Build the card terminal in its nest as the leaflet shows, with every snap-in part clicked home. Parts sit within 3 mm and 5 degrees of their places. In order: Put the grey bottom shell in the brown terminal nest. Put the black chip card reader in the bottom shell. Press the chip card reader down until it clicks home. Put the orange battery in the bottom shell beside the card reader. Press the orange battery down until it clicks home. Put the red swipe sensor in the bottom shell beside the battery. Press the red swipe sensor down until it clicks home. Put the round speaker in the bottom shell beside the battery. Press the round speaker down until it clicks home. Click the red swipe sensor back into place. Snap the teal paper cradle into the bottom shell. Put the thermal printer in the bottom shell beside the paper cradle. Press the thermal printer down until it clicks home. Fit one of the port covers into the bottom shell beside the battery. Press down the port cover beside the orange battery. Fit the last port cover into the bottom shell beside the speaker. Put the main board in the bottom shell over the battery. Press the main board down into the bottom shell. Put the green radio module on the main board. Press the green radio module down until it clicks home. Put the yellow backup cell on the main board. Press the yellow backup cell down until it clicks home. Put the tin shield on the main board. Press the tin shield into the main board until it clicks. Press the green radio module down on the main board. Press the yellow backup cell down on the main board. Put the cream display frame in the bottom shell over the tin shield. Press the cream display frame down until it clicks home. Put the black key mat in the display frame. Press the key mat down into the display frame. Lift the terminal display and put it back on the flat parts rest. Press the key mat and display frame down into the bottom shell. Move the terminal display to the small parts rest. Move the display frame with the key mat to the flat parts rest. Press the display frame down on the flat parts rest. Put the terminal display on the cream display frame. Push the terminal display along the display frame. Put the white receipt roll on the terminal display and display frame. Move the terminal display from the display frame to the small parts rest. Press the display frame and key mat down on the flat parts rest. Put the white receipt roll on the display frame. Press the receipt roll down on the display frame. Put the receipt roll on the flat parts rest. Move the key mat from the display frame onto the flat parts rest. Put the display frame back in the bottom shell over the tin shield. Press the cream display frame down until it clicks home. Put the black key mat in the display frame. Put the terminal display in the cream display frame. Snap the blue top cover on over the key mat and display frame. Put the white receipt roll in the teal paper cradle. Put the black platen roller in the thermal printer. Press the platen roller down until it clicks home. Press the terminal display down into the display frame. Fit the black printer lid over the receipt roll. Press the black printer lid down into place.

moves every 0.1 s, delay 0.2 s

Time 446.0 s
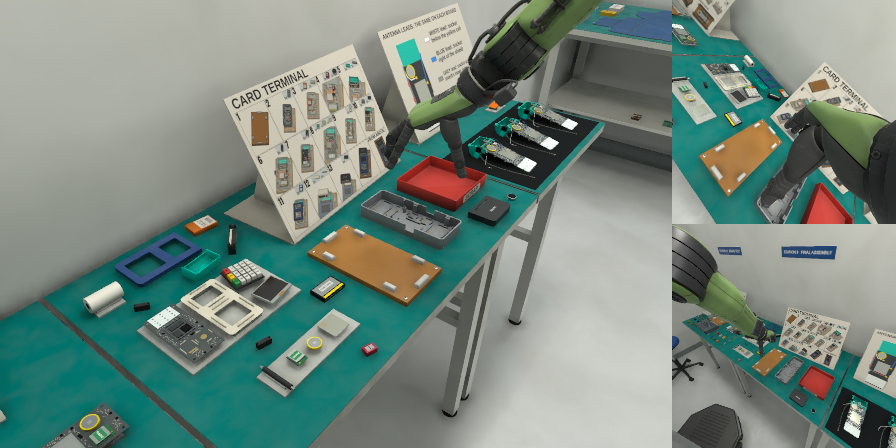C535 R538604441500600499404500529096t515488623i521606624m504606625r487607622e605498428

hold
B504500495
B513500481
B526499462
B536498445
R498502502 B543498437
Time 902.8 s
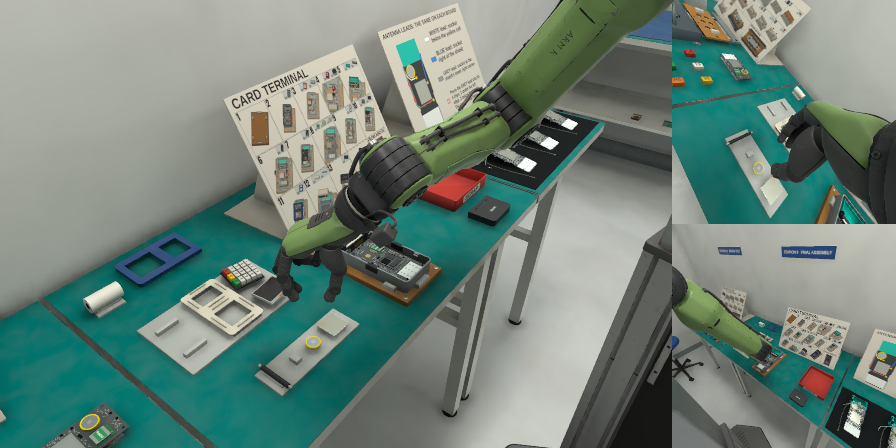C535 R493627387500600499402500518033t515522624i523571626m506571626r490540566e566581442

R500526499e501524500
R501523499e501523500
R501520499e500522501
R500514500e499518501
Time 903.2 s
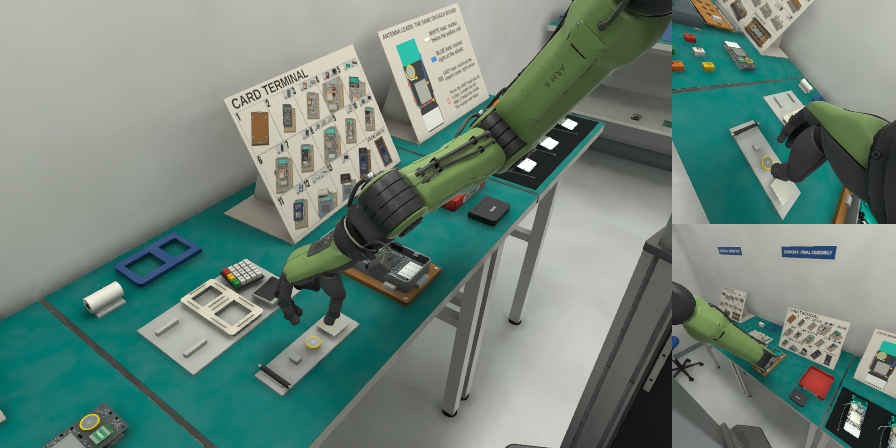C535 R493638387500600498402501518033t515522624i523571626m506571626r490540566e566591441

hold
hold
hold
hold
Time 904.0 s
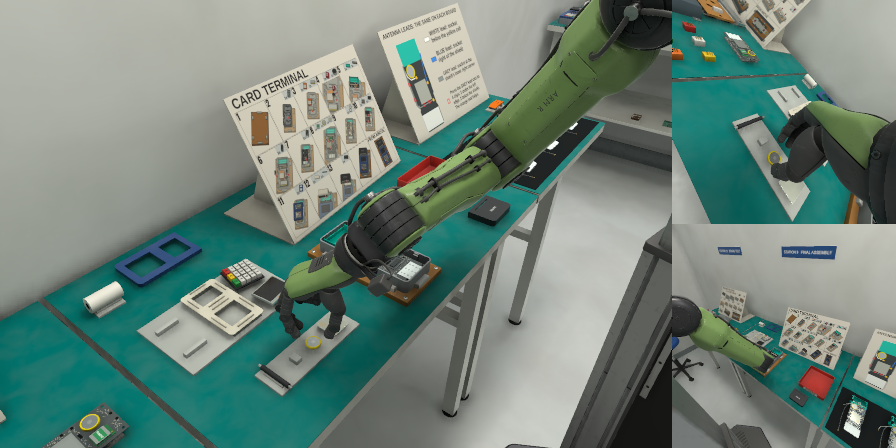C535 R493644387500600499402500518033t515522624i523571626m506571626r490540566e566598442

R501511499e500512501
R500506499
hold
R500500500
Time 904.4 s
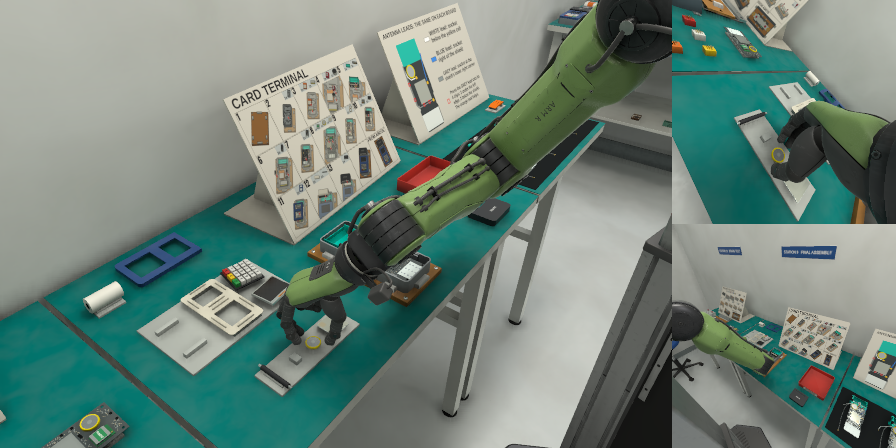C535 R493648387500600499402500518033t515522624i523571626m506571626r490540566e566602442

hold
hold
hold
R500501500
R500502500
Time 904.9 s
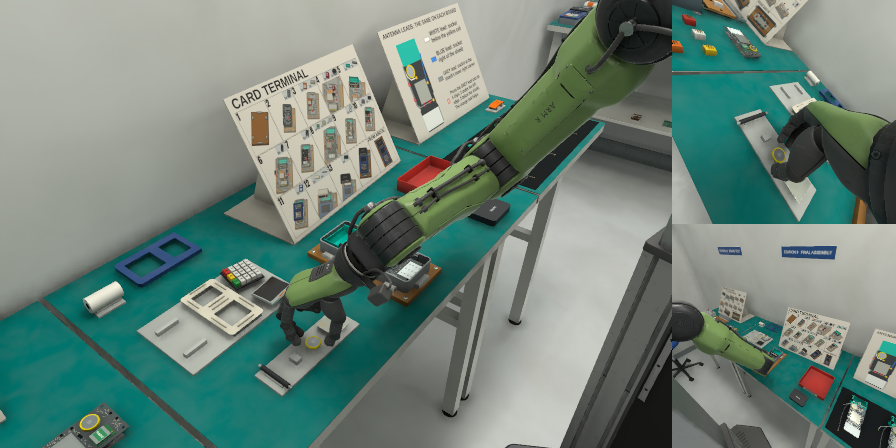C535 R493648387500600499402500518033t515522624i523571626m506571626r490540566e566602442

R500504500e500504500
R500504500
R500503499
R500502499e500503500
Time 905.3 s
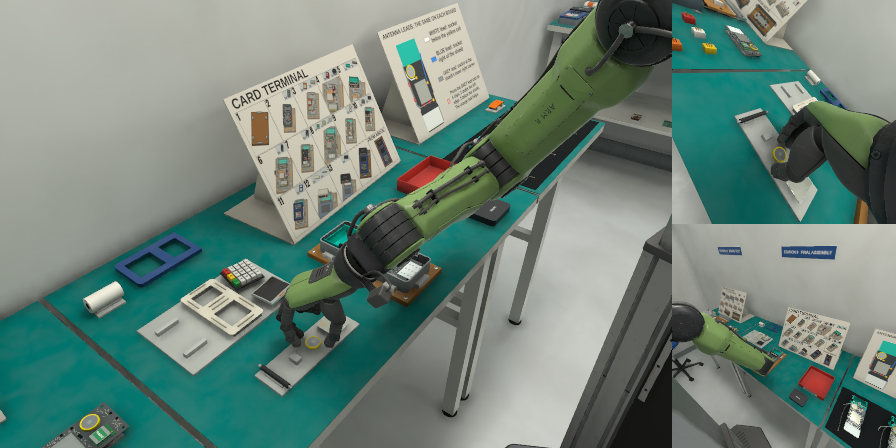C535 R493649387500600499402500518033t515522624i523571626m506571626r490540566e566603442

hold
R501501500
hold
hold
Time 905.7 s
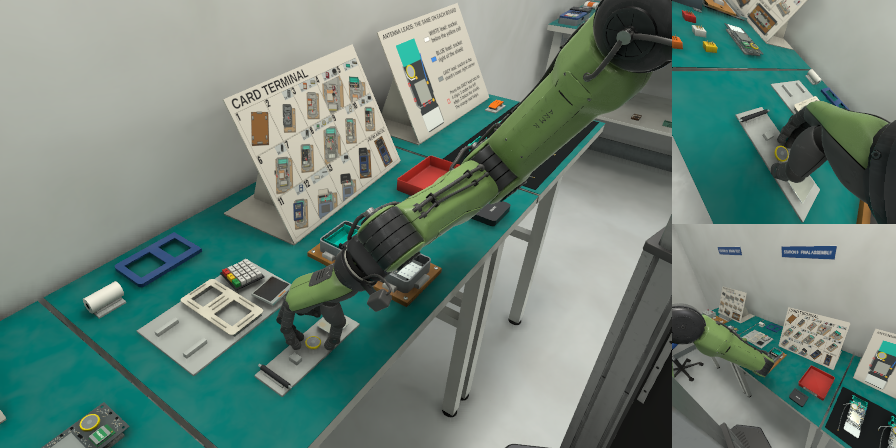C535 R493650387500600499402500518033t515522624i523571626m506571626r490540566e566604442

hold
Rt500506500i500493500m500493500
Rt500507500m500494500
Rt500506499i500496499m500497499r500500499
Rt500503500i500495500m500495500r500500501
Rt500503500i500495500m500495500
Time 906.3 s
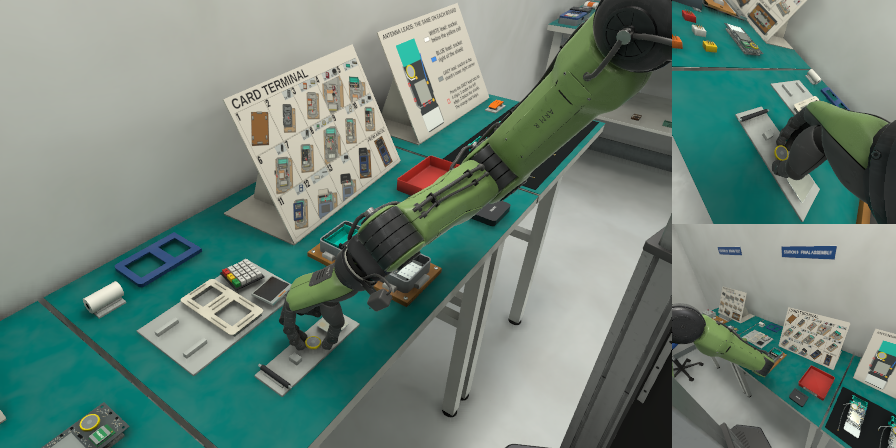C535 R493650387500600499402500518022t515528624i523565626m506565626r490540566e566604442

Rt500498500i500501500m500495500
Rt500503499i500499499m500500499r500500499
Rt501507498i500497499m500500499r500500497
Rt500506499i500497499
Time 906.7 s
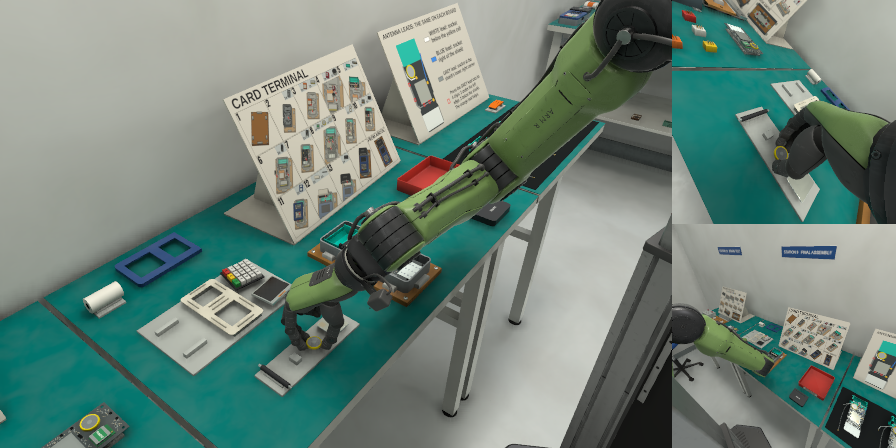C535 R493650387500600499402500518020t515527624i524563626m506562626r490540567e566604442

Rr500500497
Ri499497499m500498499r500500497
Rt501504499r500500497
Rr500501498
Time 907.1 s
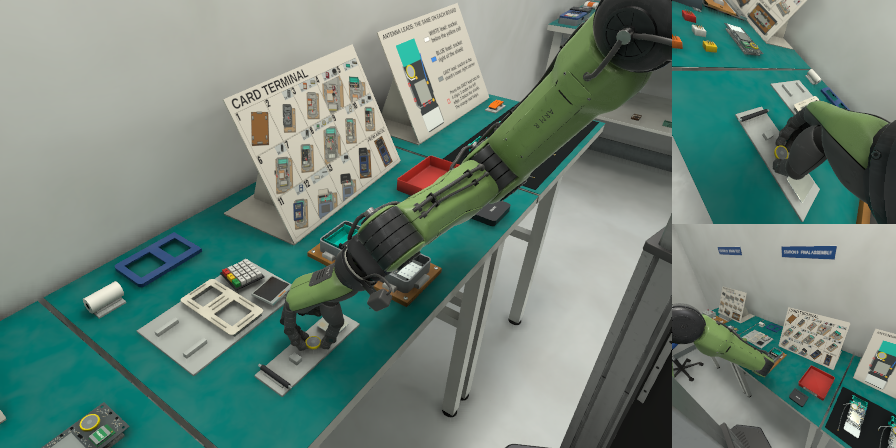C535 R493650387500600499402500518019t515529624i524563625m506563625r490540563e566604442

Rt501505499r500501498
hold
hold
R500499500
R500494500r500501499e500494500
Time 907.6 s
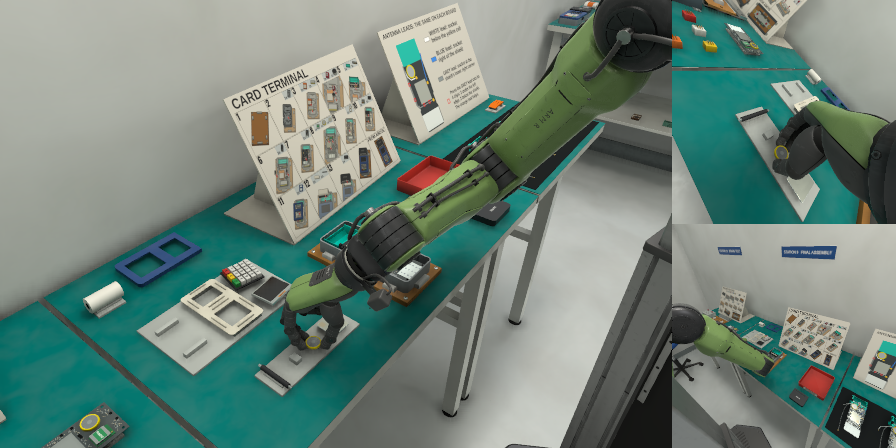C535 R493650387500600499402500518019t515529624i524563625m506563625r490541560e566604442

R500486500t501506499e500486500
R500481500i500496499e500480500
R500482500m500498499e500481500
R500490500i499496499r500500499
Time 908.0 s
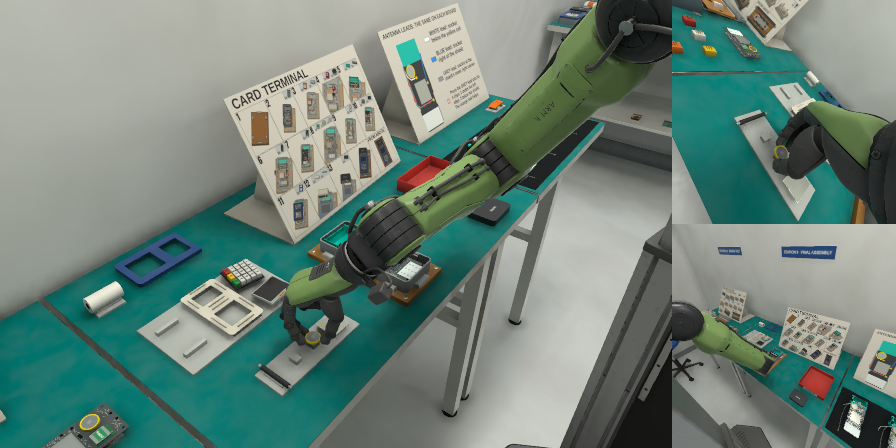C535 R493646387500600499402500518018t515529624i524563625m506563625r490542559e566602442

hold
hold
Rt500506498
hold
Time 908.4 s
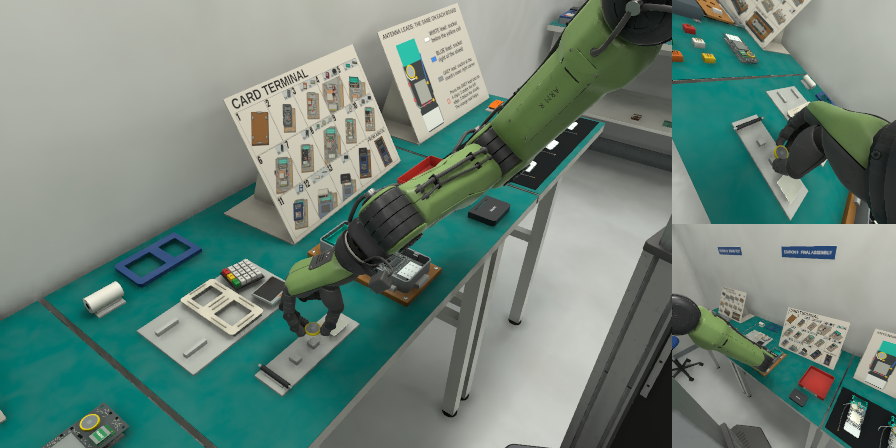C535 R493643387500600499402500518018t515529624i524563625m506563625r490542558e566597442

hold
R500497500e500496500
R500490500e500489500
R500482500e500482500
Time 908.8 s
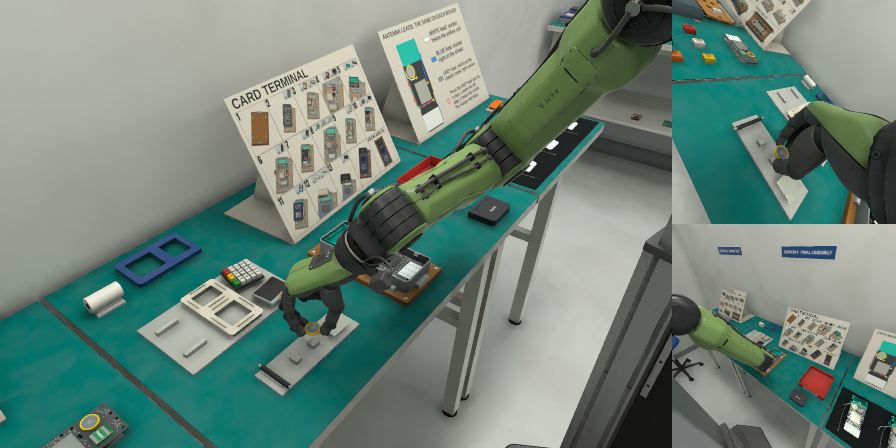C535 R493643387500600499402500518018t515529624i524563625m506563625r490542558e566597442

R500476500e499478501
R500473500e499477501
R500474500e499476501
R500475500e500477501
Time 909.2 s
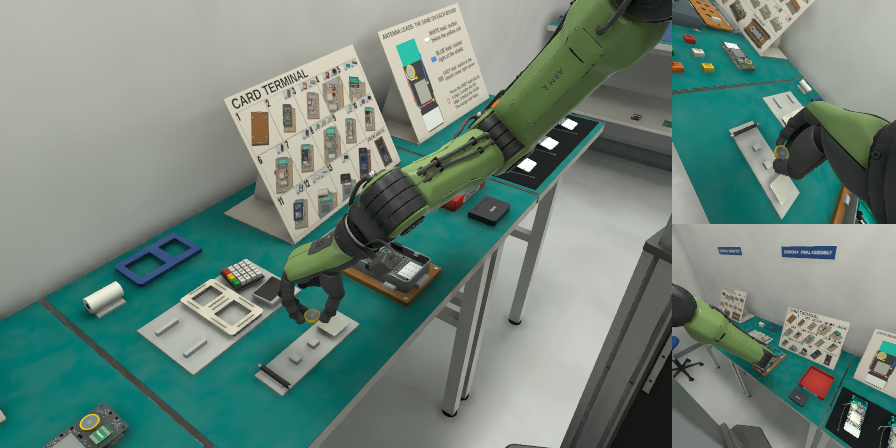C535 R493635387500600499402500518018t515529624i524563625m506563625r490542558e566591442

R500476500e500477500
R500476500e500477500
R500477500e500477500
R500481500e501478500
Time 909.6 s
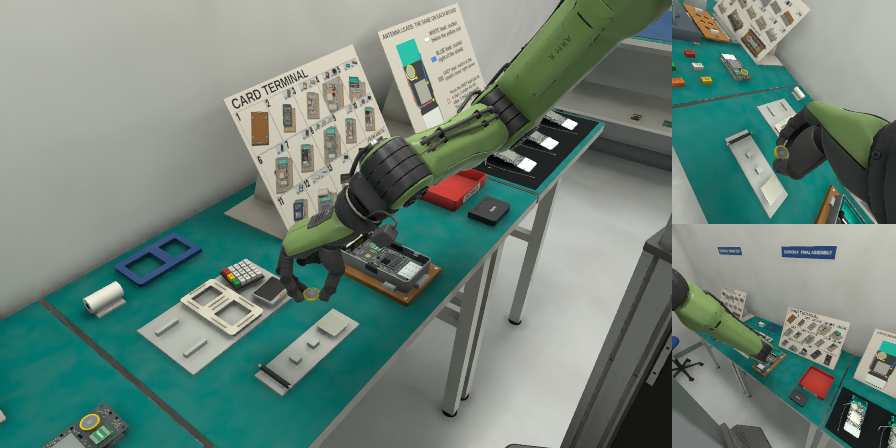C535 R493624387500600499402500518018t515529624i524563625m506563625r490542558e565581442

R500488500e502484499
hold
hold
hold
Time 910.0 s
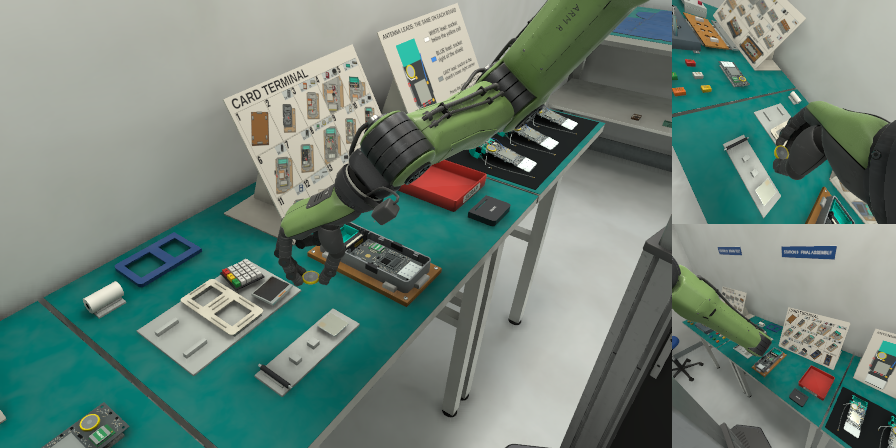C535 R493618387500600499402500518018t515529624i524563625m506563625r490542558e566572442

hold
hold
R504505507500503500500
R508510515499506499500
R513516525499510498500
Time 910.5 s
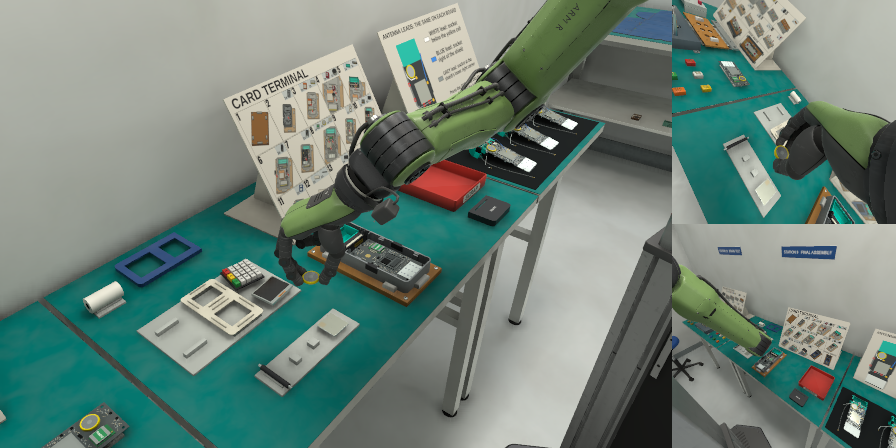C535 R493618387500600499402500518018t515529624i524563625m506563625r490542558e566572442

R517519531499514497500
R520521535500516497500
R520519537500516498500
R519518539500515499500
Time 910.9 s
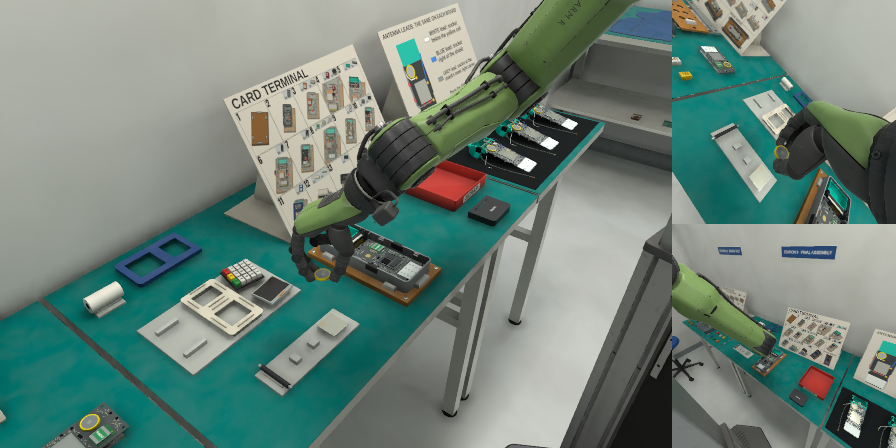C535 R497624396502600497405503531018t515529624i524563625m506563625r490542558e569569448

R519516541501515500500
R519514541501515500500
R520512541502515500500
R520510541502515501500
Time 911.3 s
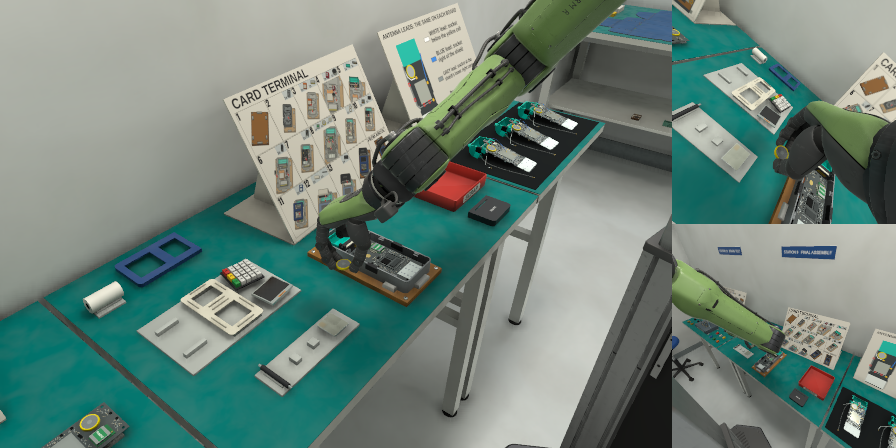C535 R505632412503600497414505551018t515530624i524563625m506563625r490542558e573562457

R520509540502515502500
R516506533501512502500
R511503524501508501500
R505501512501504501500
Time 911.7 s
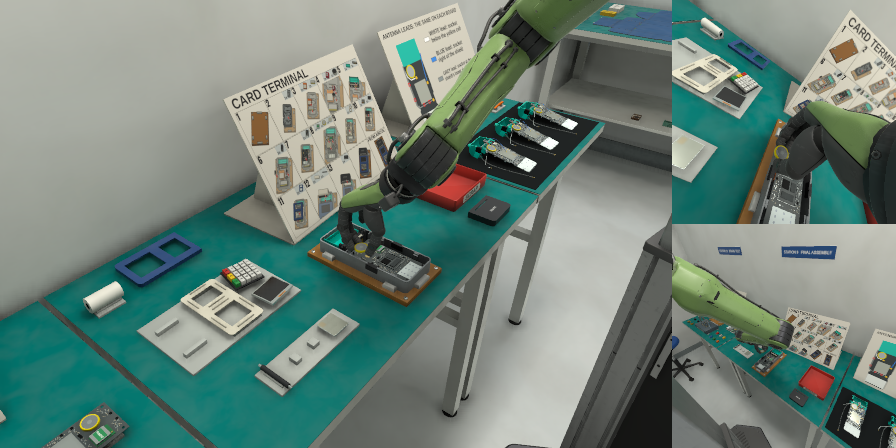C535 R512636430501600498427502569018t515530624i524563625m506563625r490542558e575554465

R502500504501502500500
hold
hold
hold
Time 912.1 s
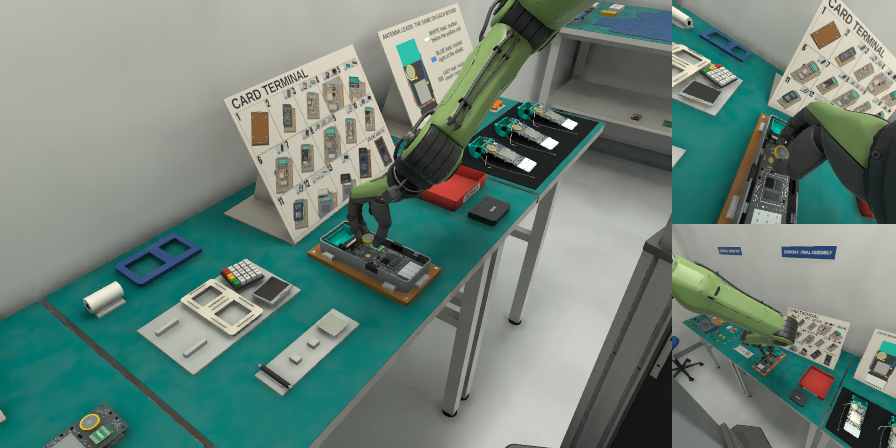C535 R514637436500600499433500574018t515530624i524563625m506563625r490542558e576551468

hold
R500502501
R500503502
R500503501t502506499i499495499m500499500
R500501500
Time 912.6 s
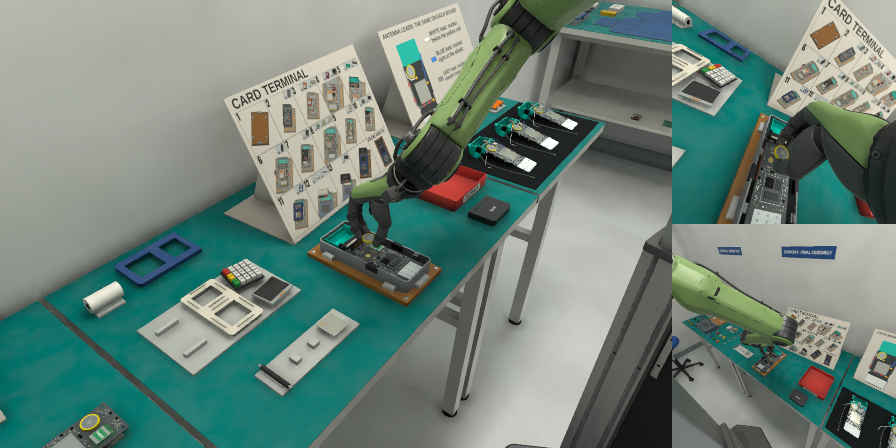C535 R514637436500600499433500574018t515530624i524563625m506563625r490542558e576551468

hold
hold
hold
hold
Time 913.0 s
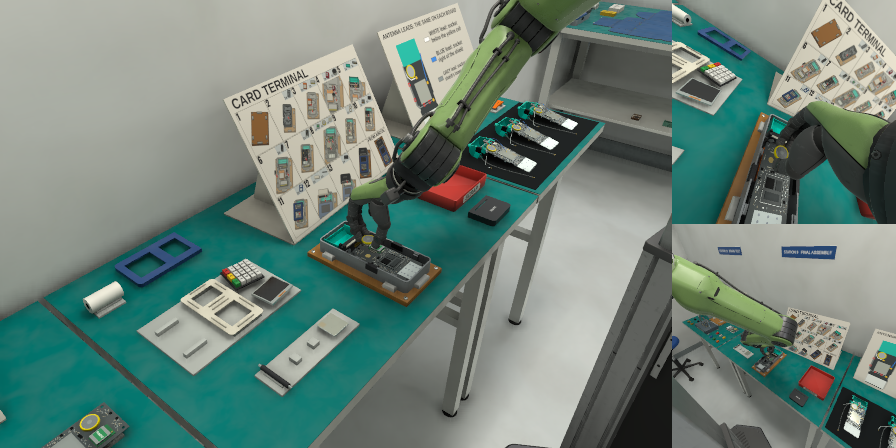C535 R514638437500600499433501574018t516529624i523563626m506563625r490542558e576551467

R500505500e500504500
R500511500e500510500
R500514500e500514500
R500511500
hold
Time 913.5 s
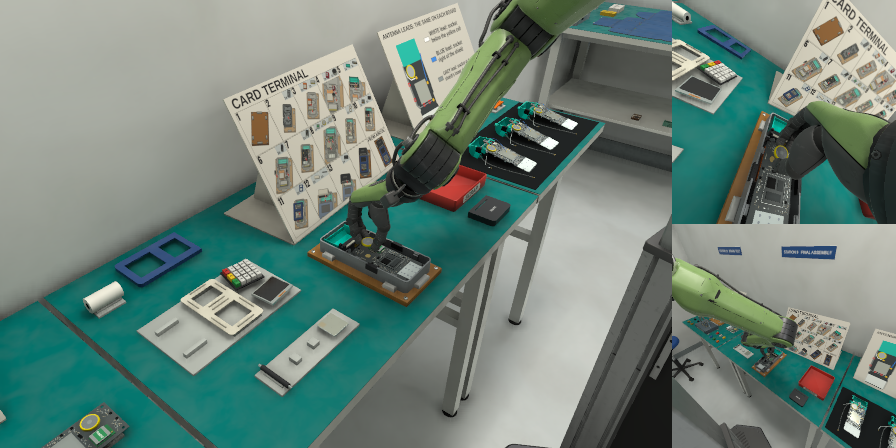C535 R514640437500600499433500574018t516529624i523563626m506563625r490542558e576554468

Rt500506499m500498500
R501499499
hold
hold
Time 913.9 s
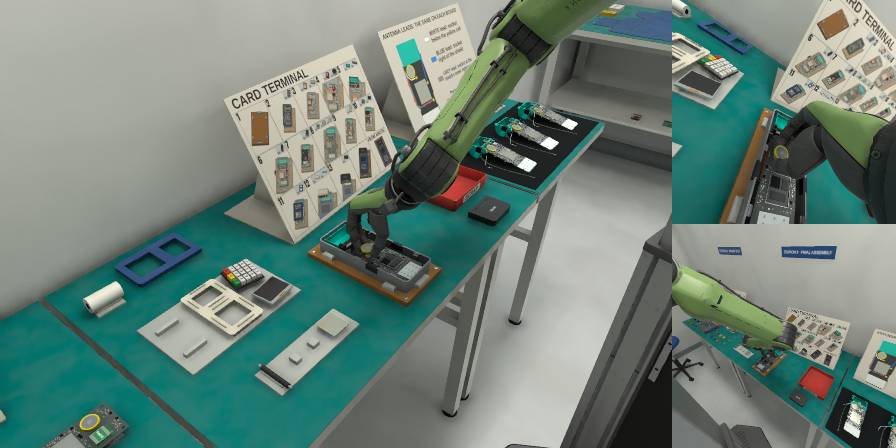C535 R514643437500600499433501574018t516529624i523563626m506563625r490542558e576556467

R500501500
hold
R500502500e499502501
R500503500
